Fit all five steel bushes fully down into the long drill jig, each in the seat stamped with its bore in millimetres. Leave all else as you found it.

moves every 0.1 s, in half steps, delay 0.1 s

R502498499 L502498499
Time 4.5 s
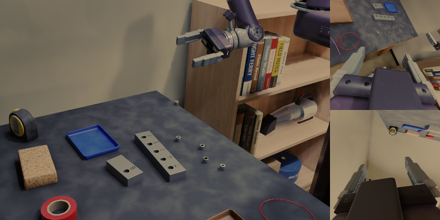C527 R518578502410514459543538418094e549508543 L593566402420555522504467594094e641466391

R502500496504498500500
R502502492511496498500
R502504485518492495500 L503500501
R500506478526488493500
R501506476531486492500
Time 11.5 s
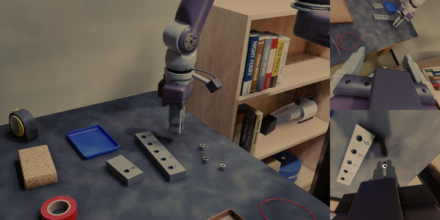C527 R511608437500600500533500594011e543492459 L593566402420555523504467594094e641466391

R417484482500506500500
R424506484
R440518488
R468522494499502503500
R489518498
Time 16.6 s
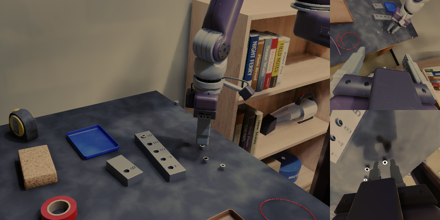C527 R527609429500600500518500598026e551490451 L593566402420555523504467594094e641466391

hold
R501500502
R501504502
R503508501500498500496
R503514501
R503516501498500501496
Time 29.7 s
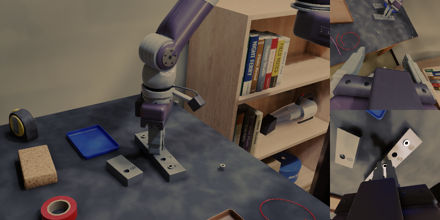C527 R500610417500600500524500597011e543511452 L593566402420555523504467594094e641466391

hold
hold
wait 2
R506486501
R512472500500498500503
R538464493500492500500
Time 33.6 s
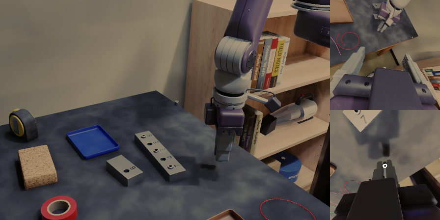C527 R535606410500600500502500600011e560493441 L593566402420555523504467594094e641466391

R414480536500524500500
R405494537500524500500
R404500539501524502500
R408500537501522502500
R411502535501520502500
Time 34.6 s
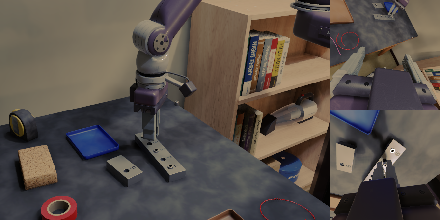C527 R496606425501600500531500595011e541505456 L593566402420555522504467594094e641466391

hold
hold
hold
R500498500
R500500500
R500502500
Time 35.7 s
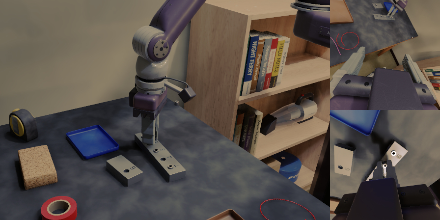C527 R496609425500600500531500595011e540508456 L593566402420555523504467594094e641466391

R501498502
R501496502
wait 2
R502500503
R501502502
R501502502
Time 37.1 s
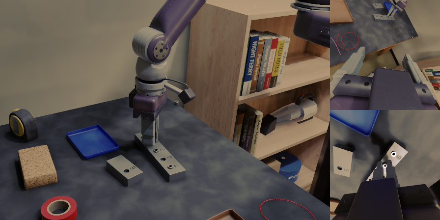C527 R496610425500600500531500595011e540509456 L593566402420555523504467594094e641466391

R501504502
hold
hold
R501500502500500500510
R501500502500500500509
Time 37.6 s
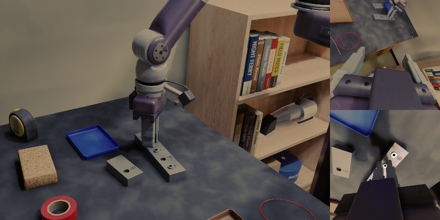C527 R496610425500600500531500595011e540510456 L593566402420555523504467594094e641466391

hold
hold
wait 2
R502488503
R505476508
R510468531500506500500
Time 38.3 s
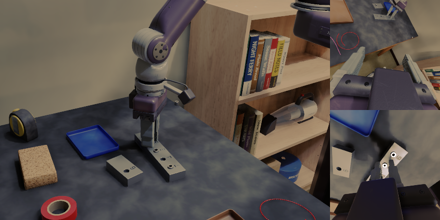C527 R496609425500600500531500595020e540509456 L593566402420555523504467594094e641466391

R518468558500512500503
R524478579500520500500
R527490592500524500500
R530496595502526499500
R531496597502526499504
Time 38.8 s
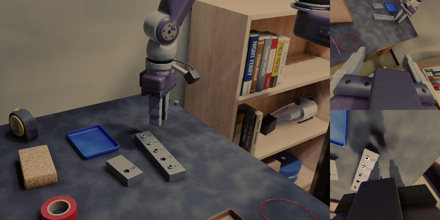C527 R501604444500600499545501589023e540494464 L593566402420555523504467594094e641466391

R531496597502526499500
R530498595502526499500
R529498598502528499500
R529498598500526500500
R528500593500520500500
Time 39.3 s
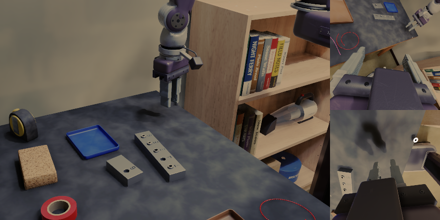C527 R508604470500600499566500576027e539486478 L593566402420555523504467594094e641466391

R525502584502512499500
R521510570
R518520550
R510522527
R505520511
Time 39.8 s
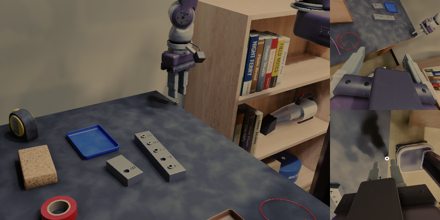C527 R513608488500600499571500570027e537484492 L593566402420555523504467594094e641466391

R502510503
hold
hold
R503502501
R502508503500500500495
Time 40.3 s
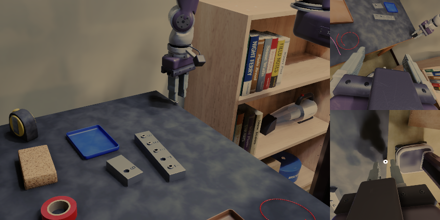C527 R513610489500600500571500571027e536487492 L593566402420555523504467594094e641466391

R502512503
R501514502
R501512502
R503506501
hold
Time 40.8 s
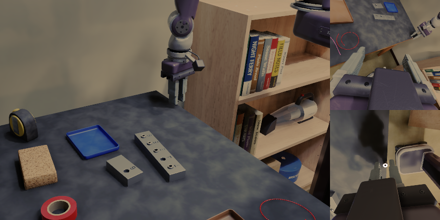C527 R513614489501600500571500571022e535490493 L593566402420555522504467594094e641466391

R503498501500500500497
R503498501500500500478
hold
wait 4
R502484499
R501468497
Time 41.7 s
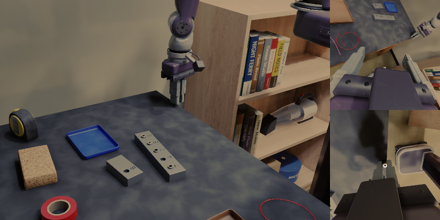C527 R513614489501600500571500571011e535490492 L593566402420555522504467594094e641466391

R499452479500494500500
R497444457500488500500
R494460428500480500500
R490480407500474500500
R488494396500472500500
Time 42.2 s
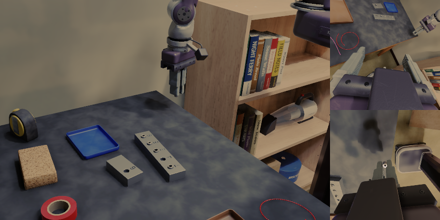C527 R512603480500600500565500576011e539482486 L593566402420555522504467594094e641466391

R488498396497472499500
R489500398497472499500
R489500398498470501500
R488500396498470501500
R487500394498472501500
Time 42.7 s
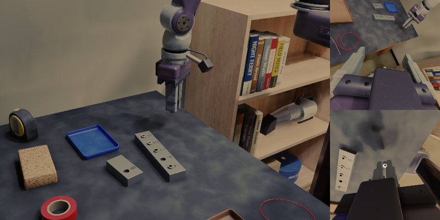C527 R509602452500600501542499591011e542486469 L593566402420555522504467594094e641466391

R487500394498472501500
R487500394497472499500
R488500399497480499500
R488502403498490501500
R491510418
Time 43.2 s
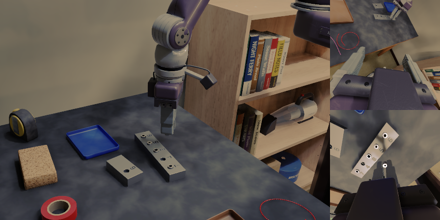C527 R506602424501600501520499598011e545497454 L593566402420555522504467594094e641466391

R494518438
R496522464
R499522487
R501514497
hold
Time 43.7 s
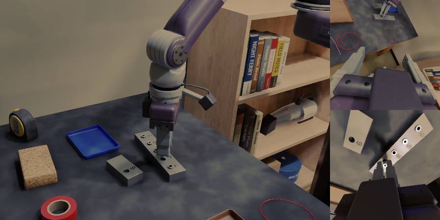C527 R504607410500600501518499598011e546510448 L593566402420555522504467594094e641466391

hold
hold
R502500503
R500502504
R499502503
R501502502
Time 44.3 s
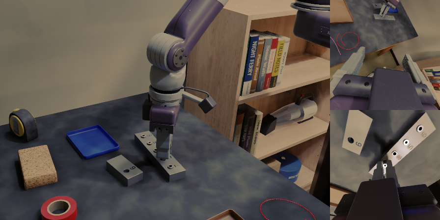C527 R504608410500600500518500598011e546510448 L593566402420555523504467594094e641466391

R501504502
R501504502
R501502502
hold
hold
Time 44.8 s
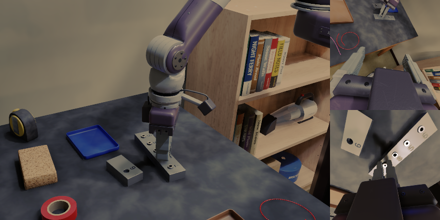C527 R504609410500600500518500598011e546512448 L593566402420555523504467594094e641466391

hold
R501500502
R501504502
R501506502
R501504502
R501502502
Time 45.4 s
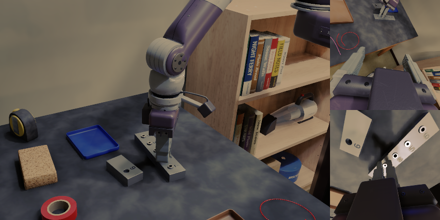C527 R504610410500600500518500598011e546513448 L593566402420555523504467594094e641466391

hold
hold
R501502502500500500510
R501502502500500500509
hold
hold
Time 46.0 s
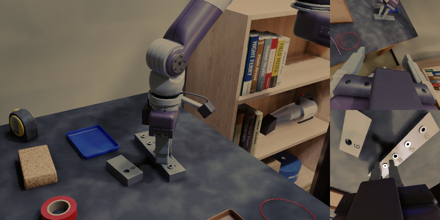C527 R504611410500600500518500598020e546513448 L593566402420555523504467594094e641466391

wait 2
R502486503
R505468504500500500503
R515444512
R527428523500500500510
R541418535
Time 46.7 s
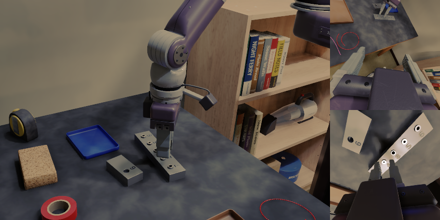C527 R504607410500600500518500598023e547506448 L593566402420555523504467594094e641466391

R551424543500500500505
R547436541
R539450535502500499503
R528466525
R520478516
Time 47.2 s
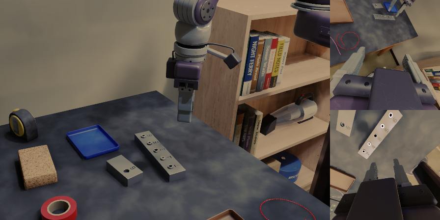C527 R516587420499600499518501598041e553481454 L593566402420555523504467594094e641466391

R511490510
hold
hold
hold
hold
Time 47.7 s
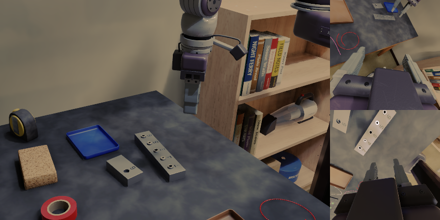C527 R518585422499600500518500598041e555478455 L593566402420555523504467594094e641466391

hold
hold
hold
hold
hold
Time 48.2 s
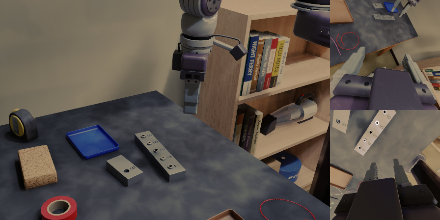C527 R518585423500600500518500598041e555478455 L593566402420555523504467594094e641466391

hold
hold
hold
hold
hold
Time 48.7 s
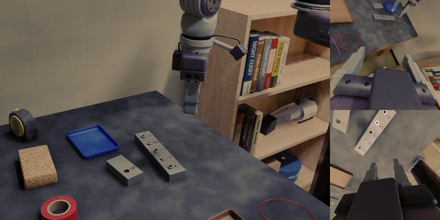C527 R518585423500600500518500598041e555478455 L593566402420555523504467594094e641466391

done
